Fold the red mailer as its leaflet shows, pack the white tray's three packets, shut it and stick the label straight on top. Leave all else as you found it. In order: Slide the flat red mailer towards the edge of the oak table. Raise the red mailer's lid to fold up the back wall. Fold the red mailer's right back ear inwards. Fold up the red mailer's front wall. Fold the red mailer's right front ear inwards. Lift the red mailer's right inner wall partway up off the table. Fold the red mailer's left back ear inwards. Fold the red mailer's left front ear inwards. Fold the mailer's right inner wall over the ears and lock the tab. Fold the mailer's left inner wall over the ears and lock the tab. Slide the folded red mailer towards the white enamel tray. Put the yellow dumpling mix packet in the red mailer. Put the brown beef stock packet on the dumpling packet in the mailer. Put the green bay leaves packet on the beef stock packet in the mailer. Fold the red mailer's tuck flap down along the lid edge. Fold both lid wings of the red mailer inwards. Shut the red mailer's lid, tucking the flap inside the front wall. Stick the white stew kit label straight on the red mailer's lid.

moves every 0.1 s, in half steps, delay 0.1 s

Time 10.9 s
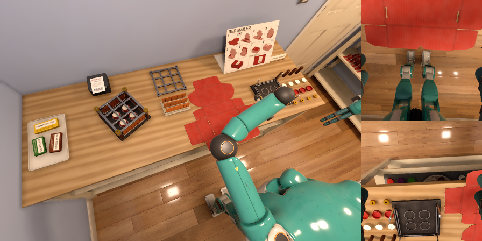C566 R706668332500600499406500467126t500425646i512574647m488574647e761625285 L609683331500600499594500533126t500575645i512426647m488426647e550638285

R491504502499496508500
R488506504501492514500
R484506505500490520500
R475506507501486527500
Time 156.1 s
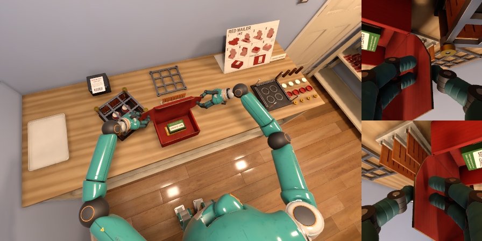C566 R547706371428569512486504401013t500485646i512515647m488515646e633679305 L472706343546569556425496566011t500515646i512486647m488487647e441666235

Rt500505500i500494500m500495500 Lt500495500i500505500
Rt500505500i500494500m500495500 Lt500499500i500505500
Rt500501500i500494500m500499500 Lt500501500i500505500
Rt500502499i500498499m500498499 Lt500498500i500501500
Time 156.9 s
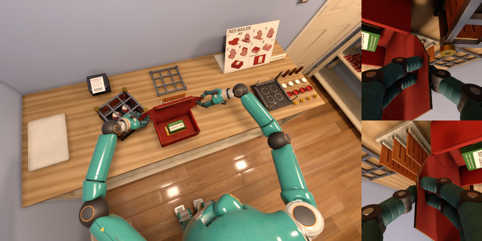C566 R547706370428569512487503401000t500491645i512506646m488511647e633679305 L472706343546569556425496566001t500509645i512494646m488488646e441666235

Li500508497m500509497
R499500498500504500500 L502500499500496500500
R500500487500516500500 L507500490502482499500i500507497
R501502474501530502500 L517502479504468499500
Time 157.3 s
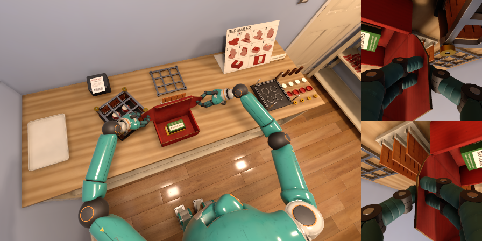C566 R547706370429569516481503402000t500491645i512506646m488511646e635680304 L472706343543569559421496561000t500509645i512494646m488488646e440666233

R500502467502536503500 L523502475504464499500
R496504462504536505500 L529504473503464498500
R490504460503536508500 L536506475506462498500e489486478
R484506457503536508500 L543506477507464500500e494510489
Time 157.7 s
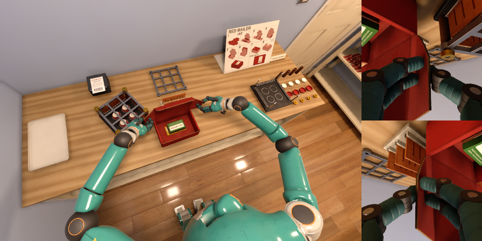C566 R547707363435566537455505411000t500491645i512505645m488509646e645683300 L477706337524566571407495537000t500509645i512495645m488491646e435661225

R476510453509534508500t500510495i500495498m500493497 L551510481512466499500
R468514451513532510500 L556512488514466499500t500489495m500503499
R463514458513530513500i500493498m500497499 L555512496520466500500
R463514468513532513500i500491497 L550514502523466500500i500509496m500500499
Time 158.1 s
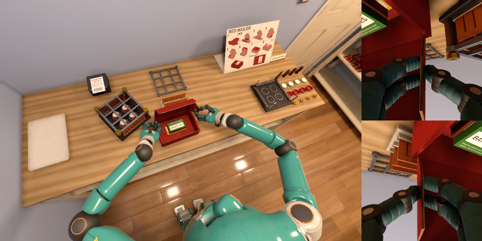C566 R541708353442557558433507426000t500491645i512509647m488506645e644692298 L487708333504558581401493511000t500509645i512492646m488494645e437670227

R466514475514532512500i500489495m500499500 L545512506520466500500
R470512480514530512500 L538510506517470499500t500490496m500502499
R480508487509518508500 L522508506512482499500
Rt500510496m500497498 L511504504
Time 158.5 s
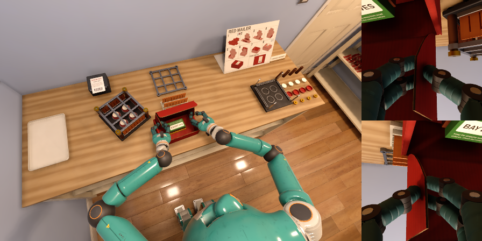C566 R537710350451547574419506442000t500491645i512510647m488505645e635703294 L494709334487547587401494489000t500510645i512490647m488495644e444682234

hold
hold
R500514497514498505500t500514494i500485493m500495498 L506514498513500507500t500487494i500516493m500504499
R504524495527496509500t500524487i500477488m500488494 L509524496527500512500t500477487i500524488m500512494
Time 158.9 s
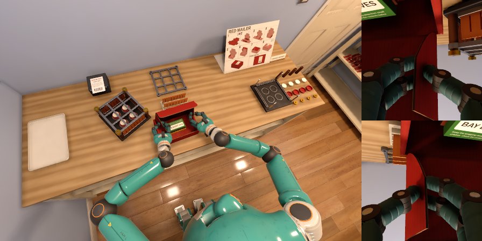C566 R536709350451545575418507443000t500490645i512510647m488505644e635703294 L494709334486545588401494488000t500510645i512490647m488495644e444682234

R507532492531496511500t500532479i500470482m500481489 L510532493531502514500t500468479i500531482m500518489
R505530494533494510500 L507530492532504516500
R508530494532488506500 L503530490529510518500m500517490
R512528493531482501500i500469482 L497528487523518520500i500531482
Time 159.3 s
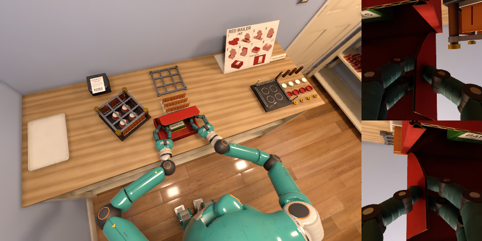C566 R539715348445520581420514442000t500492644i512510647m488504644e642715283 L494715332485519597402486487000t500508645i512491647m488496643e446696227

R518524497530478497500 L492524486518522524500
R518520497526478495500t500524486i500476487m500486492 L490522487515522523500
R512514499516484495500t500508496i500492497m500495498 L494514492508516517500
Rt500499500i500501500m500501500 L500508497
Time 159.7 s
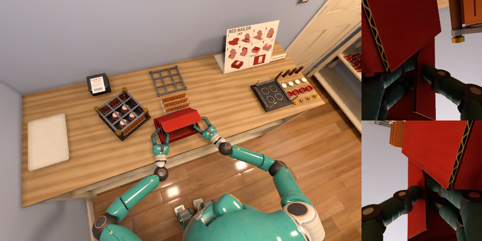C566 R542719347434507575429526435000t500491645i512510647m488504644e650717277 L493718329497507600403474499000t500508645i512491647m488496643e442697219

R498502501503498498500t500498500i500502500m500502500
Rt500498500i500503500m500503500
Rt500497500i500504500m500504500
Rt500491500i500508499m500510501
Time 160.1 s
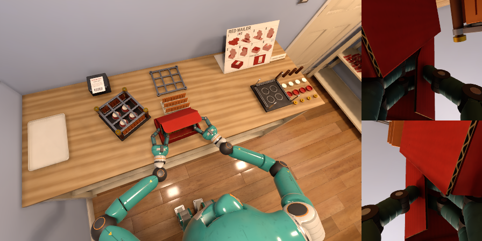C566 R542719347433506574429527434004t500488645i512513647m488507644e650717277 L493718329498507600404473499000t500508645i512491647m488496643e442697219

Rt500490500m500510502
Rt500490500i500504500m500509502
Rt500496500
R504500495i500502500m500505501
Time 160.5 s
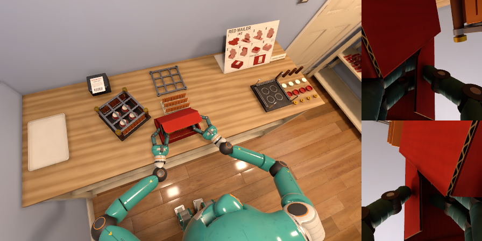C566 R542719347433507574430527434025t500477645i512519647m488518646e650717277 L493718329498507600404473500000t500508645i512491647m488496643e442697219

R518498464
R534492436496504501500t500497500i500506499m500507500
R544476446478512511500t500494500i500507500m500508500
R547460472461522522500i500506500
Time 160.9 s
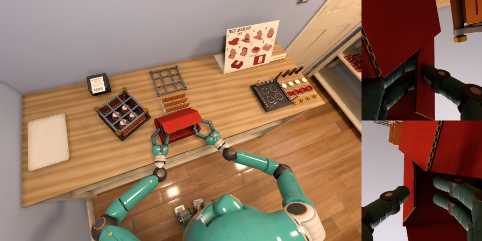C566 R549716337436510577426520436033t500474645i512524646m488524647e657717272 L493718329498507600404473499000t500508645i512491647m488496643e442697219

R544454492452526526500
R540454502449528526500 Lt500470481i500531481
R536452508448530527500
R530450507448530527500
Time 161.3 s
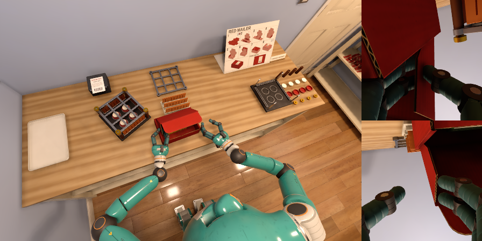C566 R557708337448526581415487450039t500471645i512527646m488528647e657716274 L493718329498507600404473499000t500508645i512491647m488496643e442697219

R522448509448528527500
R511446512447528526500
R500444513447530526500
R493444513447530526500
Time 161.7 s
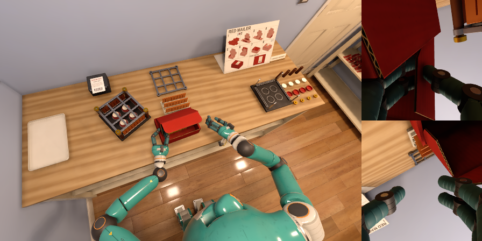C566 R561696338458548577413454481040t500471645i512527646m488528647e647713282 L493718329498507600404473499000t500508645i512491647m488496643e442697219

R487442515448530527500
R485442517448528527500e424440553
R481442515447528526500e451420555
R478442514447528526500t500495500i500505500m500505500e466408551
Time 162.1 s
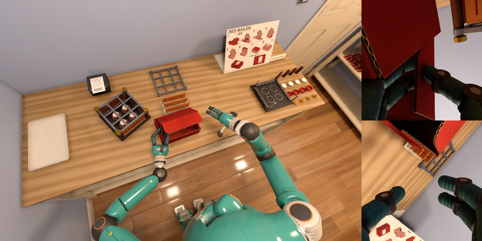C566 R558683342461570559427437527040t500471645i512527646m488528647e626699298 L493718329498507600404473499000t500508645i512491647m488496643e442697219

R466446511448530527500t500487500i500513500m500513500e470410543
R450452508448530527500t500480500i500521500m500521500e468416534
R420468498454526525500m500517500e462422526
R392484487461522522500e456428518 L498502501
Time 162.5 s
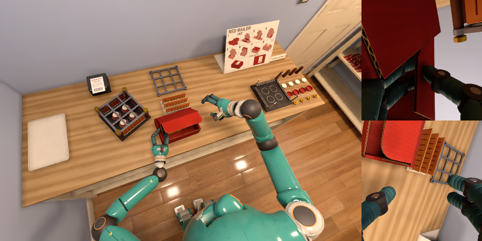C566 R546673342457582539449443564075t500453645i512545647m488546647e619680305 L493718329497507600404473499000t500508645i512491647m488496643e443697219

R377496481468518517500t500496500e438446507
R375504477474514515500e416470496
R379516474480512513500e413490486
R389526474484508509500
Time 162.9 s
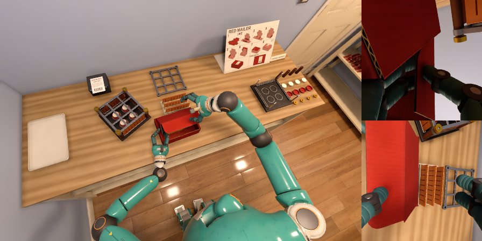C566 R519674337452584526464454581082t500450645i512549647m488549647e602672305 L493718329498507600404473499000t500508645i512491647m488496643e443697219

R408534475492504506500 Lt500471482i500531480
R429542476
R461526485
R488508494
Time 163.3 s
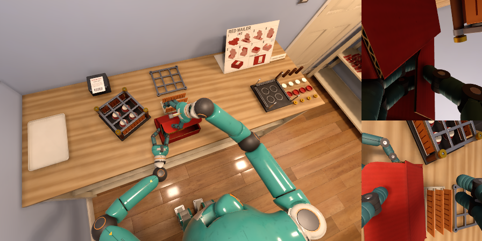C566 R503680333451584524466456583082t500450645i512549647m488549647e592673302 L493718329498507600404473499000t500509645i512491647m488496643e443697219

hold
hold
R503516500496500498500t500502500i500499500
R504532499490500497500t500506500i500497500m500497500
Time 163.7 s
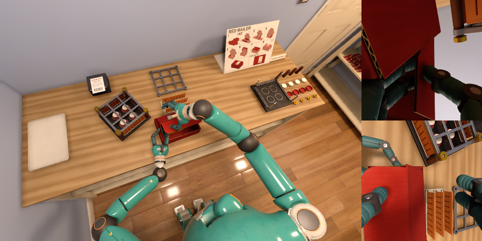C566 R503682332451584523466457584082t500450645i512549647m488549647e591674301 L493718329498507600404473499000t500509645i512491647m488496643e443697219

R506538498489500496500t500502500i500498500m500498500
R506534498489500496500t500505500i500496500m500496500
R505538496482500493500t500515499i500488500m500488500
R503544498477500490500t500521498i500484499m500484499
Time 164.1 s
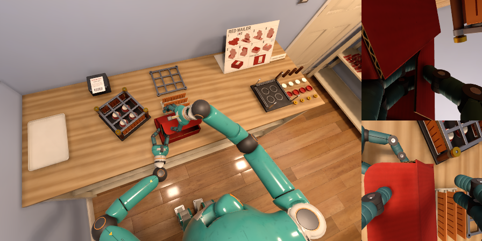C566 R504689331453587516465465587073t500456645i512546646m488546647e592676301 L493718329497507600404473499000t500508645i512491647m488496643e443697219

R500546503477500490500t500530493i500475496m500475496
R498544504480500493500t500496501i500499500m500499500
R498538507485500494500t500486502 Li500532479
R499534508492500496500t500484504i500506502m500506502
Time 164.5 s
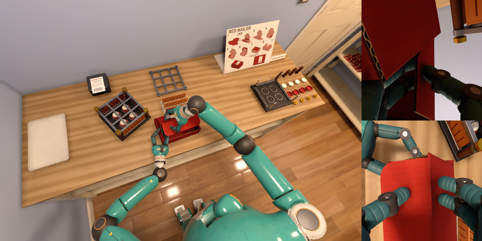C566 R505699331459591500463484592047t500469644i512532646m488533646e587676299 L493719329497507600404473499000t500508645i512491647m488496643e443697219

R498528507502500499500t500491502i500501500
R496522505510500503500i500499500m500499500 Lt500478488i500525486m500513493
Rt500499501 Lt500492497i500509496m500505498
R500506503t500505499i500497500m500496499 Lt500501500i500499500m500499500
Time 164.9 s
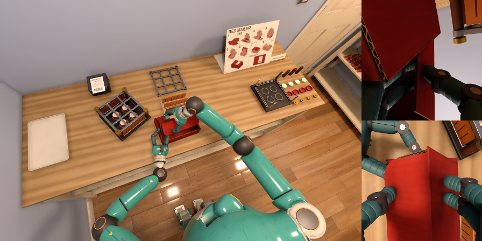C566 R504702332459591501463482591057t500460646i512533646m488534647e588679299 L493719329497507600404473499000t500509645i512491647m488496644e443697219

Rt500507499i500496500m500495499 L500498500500500500500t500502500i500498500m500498500
Lt500503500i500498500m500497500
Lt500504499i500497499m500497499
Lt500509500i500491499m500490501
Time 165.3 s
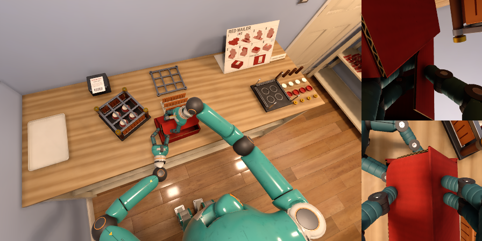C566 R504703332459591502463482591053t500462645i512530646m488533646e588679299 L493718329497507600404473499005t500513645i512488647m488493644e443697219

Li500493499m500490502
Li500495500m500491503
hold
L502500496t500503500i500498500m500495501
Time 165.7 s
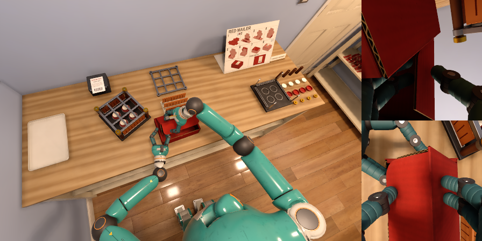C566 R504703332459591502463482591053t500462645i512530646m488533646e588679299 L493718329497507600404473499021t500520645i512481646m488483646e443697219

R500502503504500502500 L512498466t500502500i500498500
R500504503507500502500 L520496434t500504500i500496500m500495500e484500469
R500504503507500502500 L516492415t500504500i500496500m500496500e479494456
R501504502510500503500 L501486409e473486442
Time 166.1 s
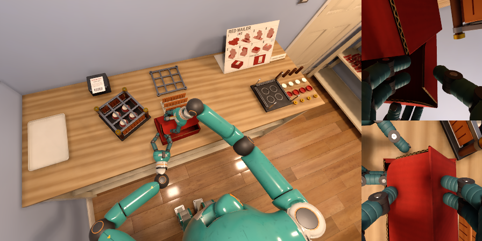C566 R504703332458590504463478590052t500462645i512530646m488533646e589680299 L496718316497507600404473499029t500524645i512477646m488477647e440697212

R502512496520502507500 L481474409i500498500m500498500
R506522491528502511500t500506500i500498500m500495500 L465468411
R506524488530500513500i500497500m500494500 L449456423
R506526488533500513500 L444450440
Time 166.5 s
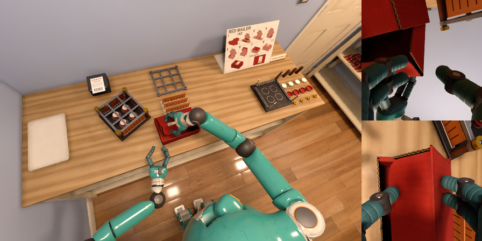C566 R505706330451585521466460585048t500465646i512529646m488531646e596689298 L488710297497507600404473499033t500526645i512476647m488476647e431686195

R506528488533500513500t500503499 L465468467
R506530488533500513500t500503499 L488490491
R506534488533500513500
R506538488530500513500t500505499i500496499m500494499
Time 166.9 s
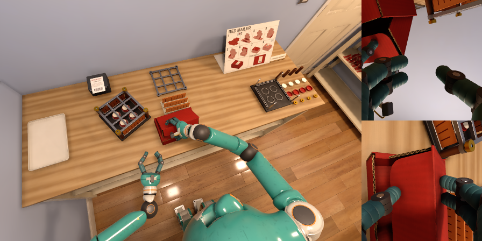C566 R506711328444572540471437573046t500466645i512528646m488530646e605701295 L483706293497507600404473499033t500526645i512476647m488476647e429679190

R506540488524500509500t500505500
R506538491516500505500
R504526495508500504500
Ri500498500
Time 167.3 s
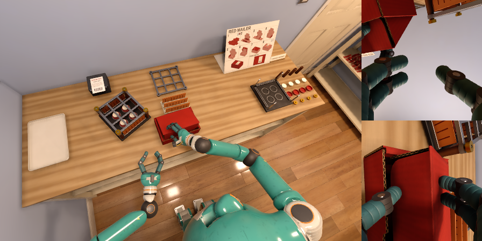C566 R507718326441564549474428564044t500467645i512527646m488529646e610708291 L483706293497507600404473499033t500526645i512476647m488476647e429679190

hold
hold
R502506496484500492500t500501500i500499500m500497500e491484512 L490494510501492479500t500503500i500497500m500497500
R504508489466502485500t500499500i500499500m500499500 L482488519502484456500
R503508485461502485500t500496500i500502500m500501500 L480488523502482446500i500497500e505514516
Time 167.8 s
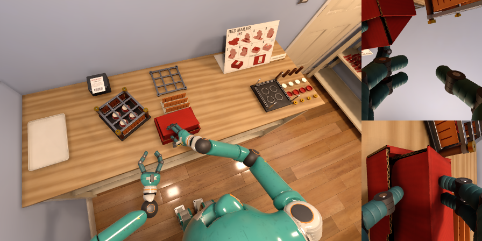C566 R507718325441567546473431567042t500470645i512527646m488530646e610707291 L483705294495506600402479497034t500526645i512475647m488475647e429680190

R504510482458502484500t500494501i500503500m500502500 L480488523502482446500e505514519
R505514481458500484500t500492501i500504500m500502500 L480484523503480448500e506518518
R505520481459500483500t500488501i500509500m500504500 L480484520503480448500e506518518
R503518485465500487500t500492500i500511500m500505499 L481482522503480448500e506514518
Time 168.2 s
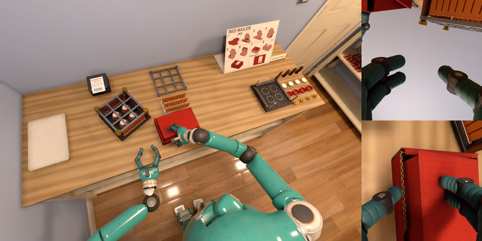C566 R509721321452585521467461586053t500464646i512531646m488538647e602701294 L477702299483511598405525480039t500529645i512472647m488473647e431684195

R506524488469500489500t500505500i500495500m500500499 L481488522503480448500e507516520
R510488507482498493500t500512500i500488500m500500499 L480484523503480448500
R518456524493494500500t500512500i500488500m500499500 L479486521502480446500
R547440529499488508500t500512500i500488500 L480484523503482448500
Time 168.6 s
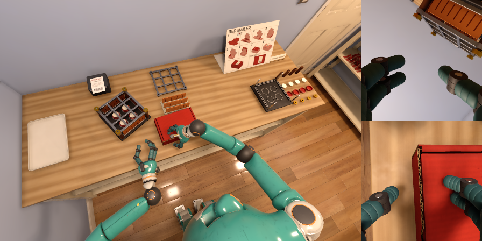C566 R510723319458591505464479591053t500466646i512531647m488542646e599699294 L473700304475517595423556469039t500529645i512472647m488473647e432687198

R581444526500484510500t500512500i500488500m500501501 L480486523503482448500
R595448523500482510500t500513500i500488500 L481486522503480448500
R595448523498480511500t500504500i500499500m500498501 L481484522503480448500
R594450524498480511500t500509496i500494497m500488499 L477484523503480448500e506504521
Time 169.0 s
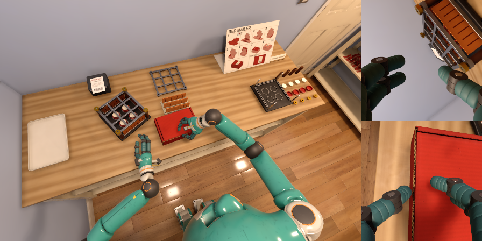C566 R528708325451587499455476586030t500482646i512515647m488543647e616696299 L468696309470529591462584461039t500529645i512472647m488473647e434691203

R594450524498480511500t500504500i500496500m500497500 L477486523503482448500
R595448523498480511500m500492500e580468512 L479486521503482448500
R589454520499482508500m500488500e576466510 L480486520502482450500
R553470513499488506500t500501500e541480504 L487490513501488472500
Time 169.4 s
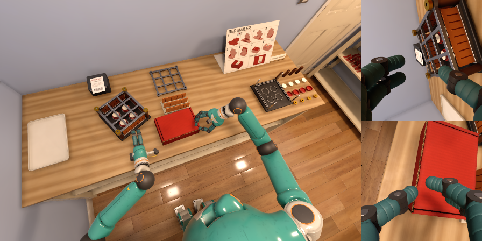C566 R546698330445583491446472579021t500487645i512512646m488536647e628692300 L464693313471539587499591459039t500529645i512472647m488473647e435692206

R515492503t500501500m500488500 L495498504500496490500
Rm500488500
Rm500488500
Rt500506497i500495498m500496498
